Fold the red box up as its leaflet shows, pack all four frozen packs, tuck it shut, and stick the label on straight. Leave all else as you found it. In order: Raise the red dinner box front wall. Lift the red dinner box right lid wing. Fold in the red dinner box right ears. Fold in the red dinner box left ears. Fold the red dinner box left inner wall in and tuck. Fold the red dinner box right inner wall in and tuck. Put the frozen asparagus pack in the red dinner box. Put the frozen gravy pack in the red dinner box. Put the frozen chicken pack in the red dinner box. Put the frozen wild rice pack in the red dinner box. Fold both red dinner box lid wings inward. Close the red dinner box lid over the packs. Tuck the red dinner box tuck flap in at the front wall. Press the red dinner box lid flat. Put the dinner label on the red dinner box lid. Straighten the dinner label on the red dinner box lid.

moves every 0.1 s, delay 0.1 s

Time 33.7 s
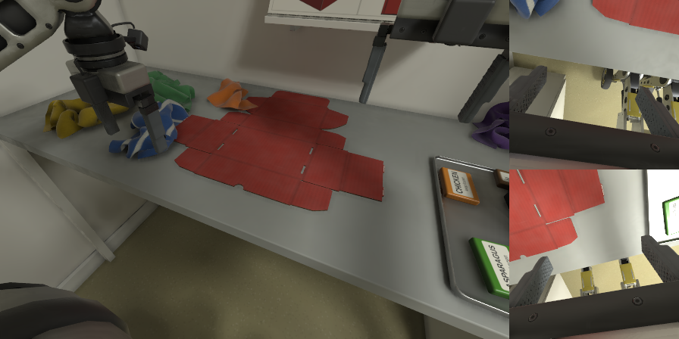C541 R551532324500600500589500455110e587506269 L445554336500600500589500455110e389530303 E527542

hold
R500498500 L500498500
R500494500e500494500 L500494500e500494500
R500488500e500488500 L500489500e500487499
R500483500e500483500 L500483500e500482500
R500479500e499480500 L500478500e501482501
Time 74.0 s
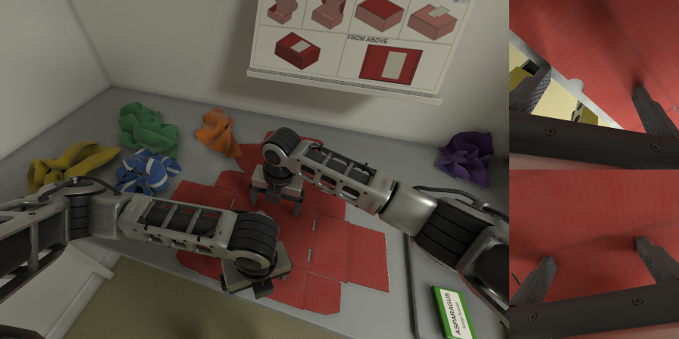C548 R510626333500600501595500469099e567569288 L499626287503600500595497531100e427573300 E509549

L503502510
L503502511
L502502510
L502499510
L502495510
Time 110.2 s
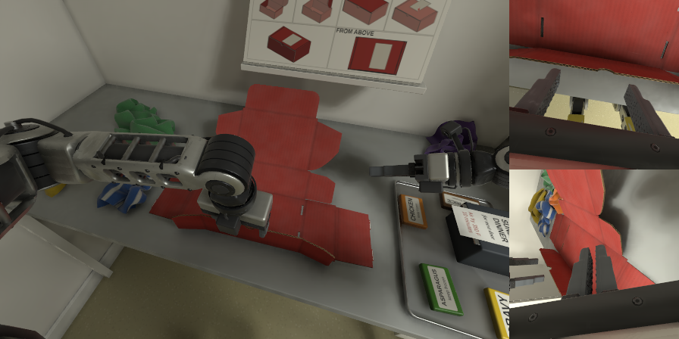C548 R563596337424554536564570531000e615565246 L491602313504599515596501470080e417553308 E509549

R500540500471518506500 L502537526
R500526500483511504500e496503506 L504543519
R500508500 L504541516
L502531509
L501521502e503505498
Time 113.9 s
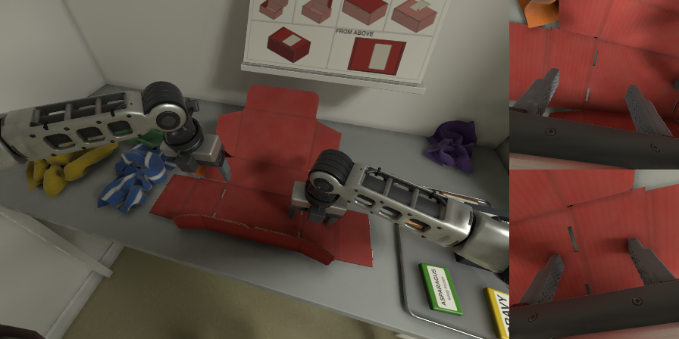C548 R532625325503599513597500476080e590570277 L467600343518596519596487474075e393545296 E509549

L461498540504502495500
L464498542504501494495
L471499543504501494500
L479502543505501495500
L488510547508501496500
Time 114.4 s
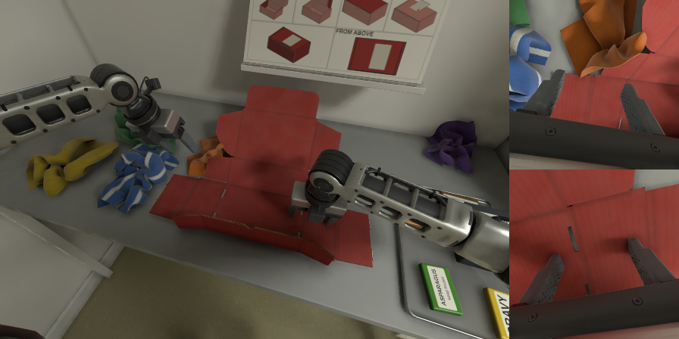C548 R532625325503599513597500476080e590570277 L448598365529592526593479470070e390544293 E509549

L495518547510500497500e517508514
L499514530e513505510
L500505510
L501502501501500501500
hold
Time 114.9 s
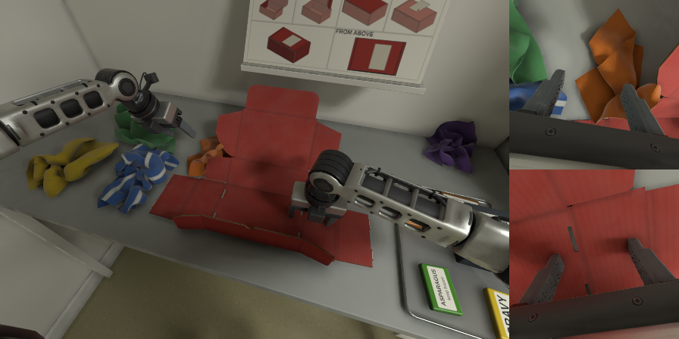C548 R532625325503599513597500476080e590570277 L445603380533588535592479467070e395547297 E509549

hold
hold
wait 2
L500502500
hold
hold
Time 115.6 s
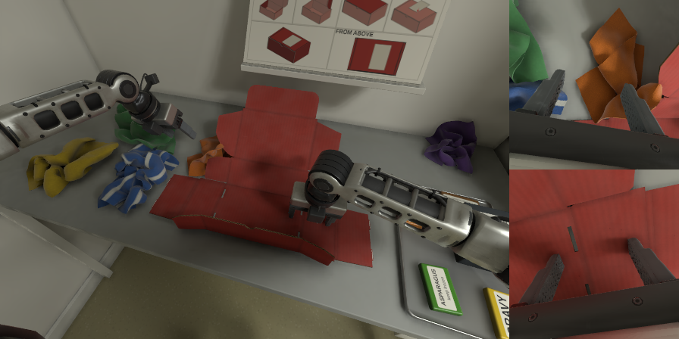C548 R532625325503599513597500476080e590570277 L445604380532588535592479467070e395547297 E509549

hold
R500511500 L517519500497501498488
R500512500 L532535499495502497500
L528536500
L514529503
L509526504
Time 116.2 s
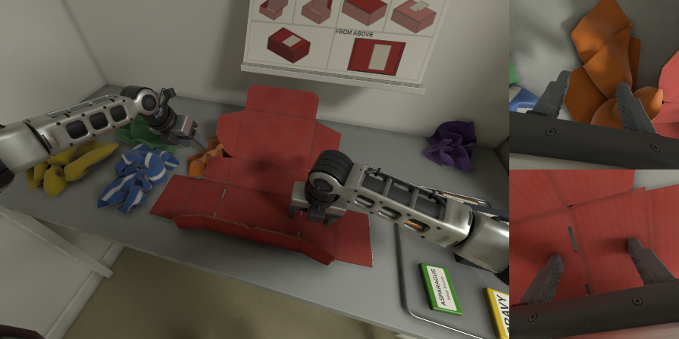C548 R532625325503599513597500476080e590570277 L455616380535588531591476466058e403554301 E509549

L508524504500500500482
L507515503
L504508501500500500482
L502506500
L501505501499500500490
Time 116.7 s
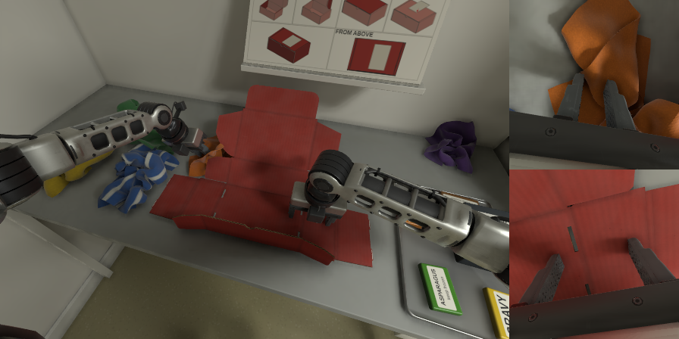C548 R532625325503599513597500476080e590570277 L458624381535588531591476466021e407557302 E509549

L501506501499500500490
L501505501500500500497
L500505501500500500494
L500505500499500500500
hold
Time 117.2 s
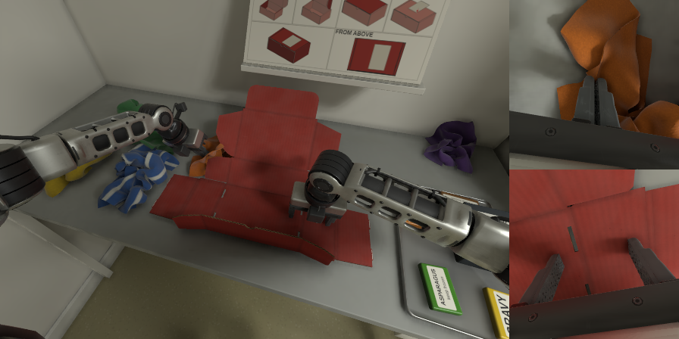C548 R532625325503599513597500476080e590570277 L458625381535588532591476466002e407557302 E509549

hold
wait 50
L496495500
L492487501
L490481504
L489481504
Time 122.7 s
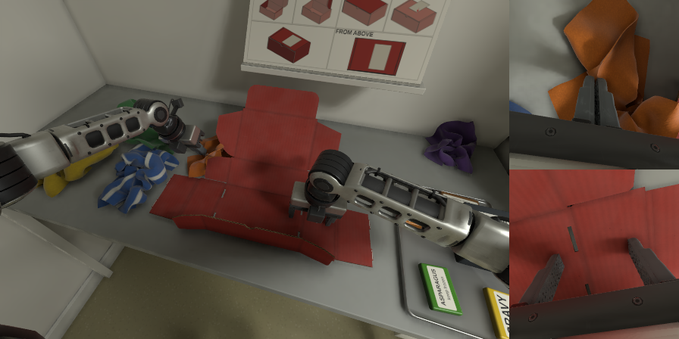C548 R532625325503599513597500476080e590570277 L455619381535588531591476466002e405555301 E509549

L488481505
L486482506
L486484507e494489501
L484487508
L483490509
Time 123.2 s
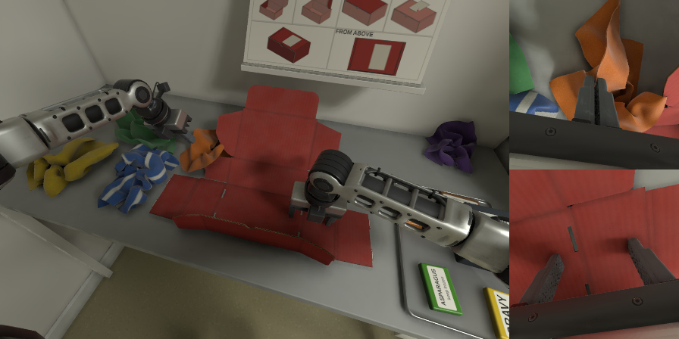C548 R532625325503599513597500476080e590570277 L448609384535588531591476466002e401550301 E509549

L482493510
L481495511
L482497511
L489499508
hold
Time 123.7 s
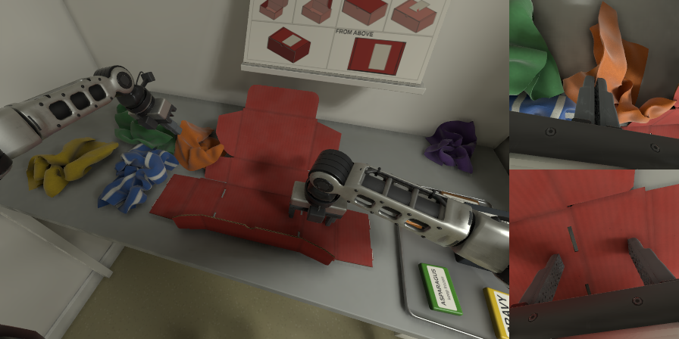C548 R532625325503599513597500476080e590570277 L439606388535588531591475466002e402548302 E509549

hold
hold
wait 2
L498501502
L492497506501499502500
L487493511503498504500
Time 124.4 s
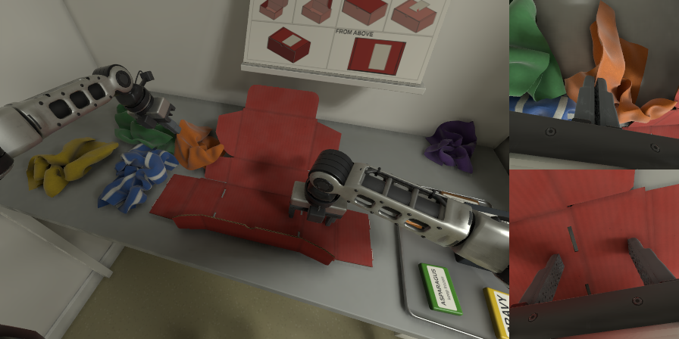C548 R532625325503599513597500476080e590570277 L438606389535588531591476467002e402548303 E509549

L484491513504497505500
L484491513504497506500
L484491513504497506500
L484491512504497505500
L483491512504497505500
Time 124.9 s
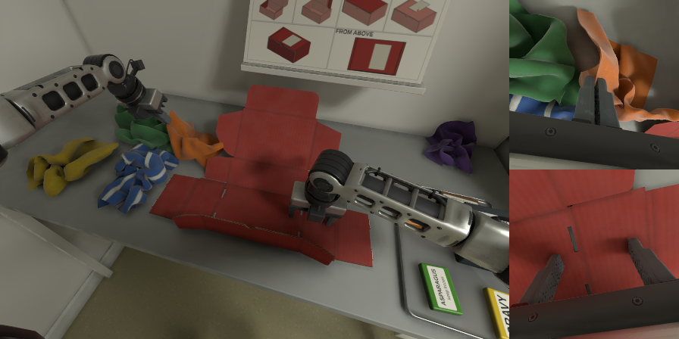C548 R532625325503599513597500476080e590570277 L429600395524589539595488470002e401545303 E509549

L484491512503497505500
L491495508502498503500
L498500504
hold
hold
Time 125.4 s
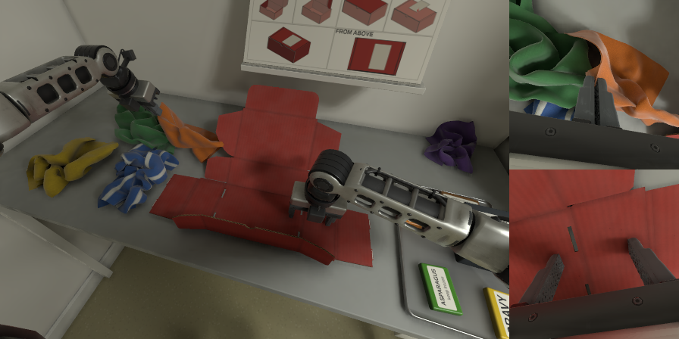C548 R532625325503599513597500476080e590570277 L424597398518588544596494473002e401544304 E509549

hold
hold
hold
hold
hold
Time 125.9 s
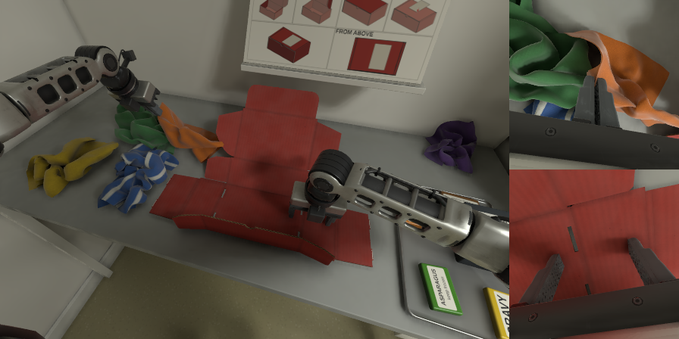C548 R532625325503599513597500476080e590570277 L424597398518588544596494473002e401544304 E509549

hold
hold
hold
L492499505500499503500
L485498509501497505500
L483498510502496506500
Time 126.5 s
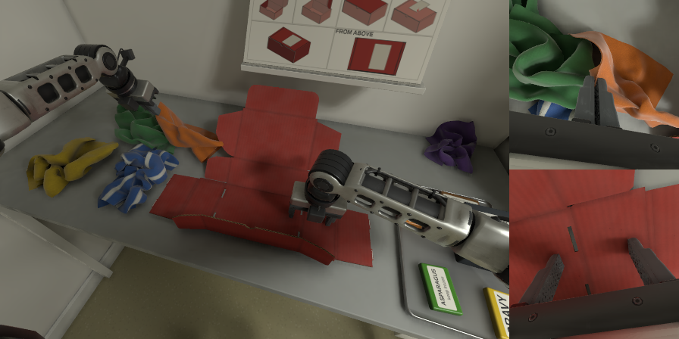C548 R532625325503599513597500476080e590570277 L421596400514588545597498475002e402543304 E509549

L483498510501496507500
L483497510501497507500
L485497509501497506500
L490499506501498504500
hold
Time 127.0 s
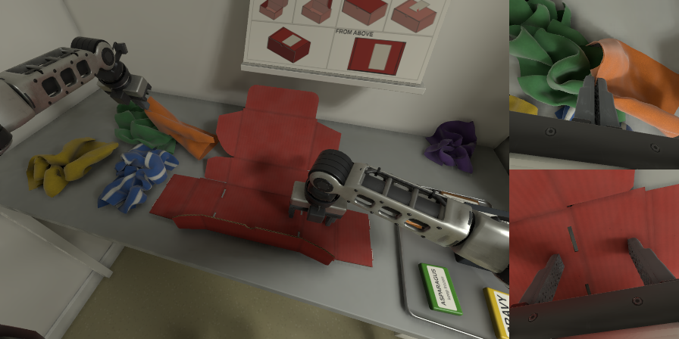C548 R532625325503599513597500476080e590570277 L413594404502588547598509480002e405541306 E509549

hold
hold
hold
hold
L507484503503500498500e493492498
L515466505506500497500e488486494
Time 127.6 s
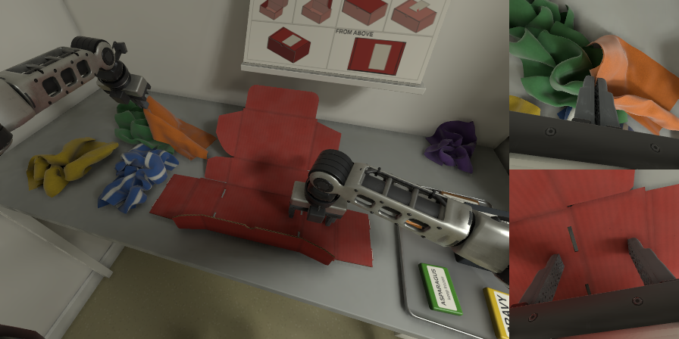C548 R532625325503599513597500476080e590570277 L414591404502587549598509481002e403540306 E509549

L519460506507501497500
L521463507507501497500
L523465509507501497500
L525468510507501497500
L528468512508501496500
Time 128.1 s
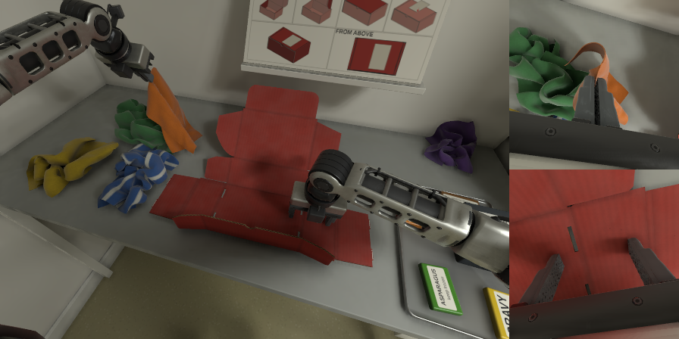C548 R532625325503599513597500476080e590570277 L425570408508579561598506480002e401534306 E509549

L530469514508501496500
L533472515508501496500
L535477517508501497500
L536484519508501497500
L536491519509501497500e519497511
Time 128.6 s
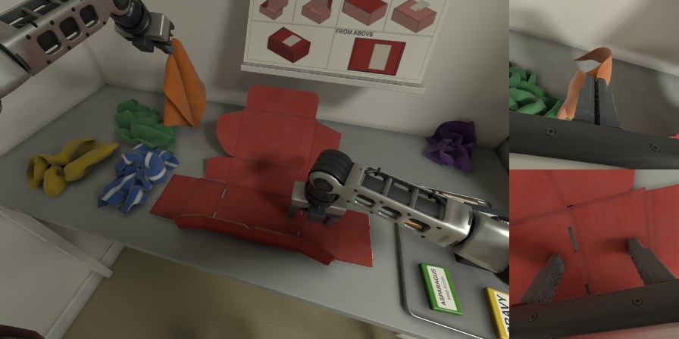C548 R532625325503599513597500476080e590570277 L444556416514568572598502479002e409532311 E509549

L538496520509501498500
L536498520508500498500
L523500514
L507502506
hold
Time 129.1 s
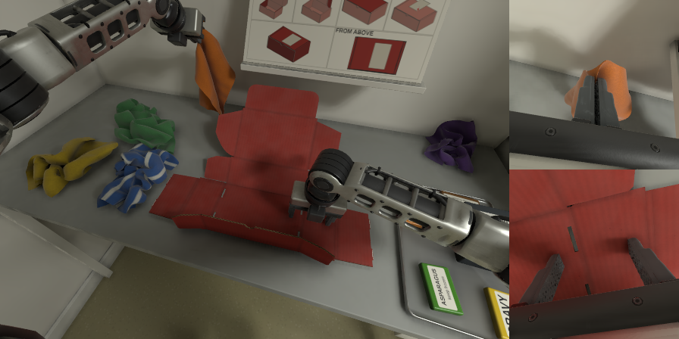C548 R532625325503599513597500476080e590570277 L457554423516559579598502479002e419531315 E509549

hold
hold
hold
hold
L500502502
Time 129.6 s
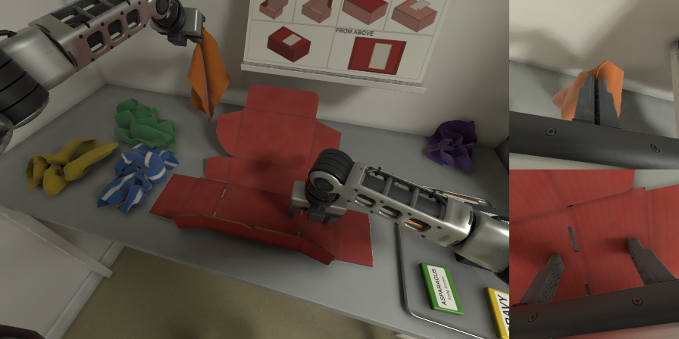C548 R532625325503599513597500476080e590570277 L457554423516559579598502479002e419531315 E509549

hold
L500502502
hold
hold
hold
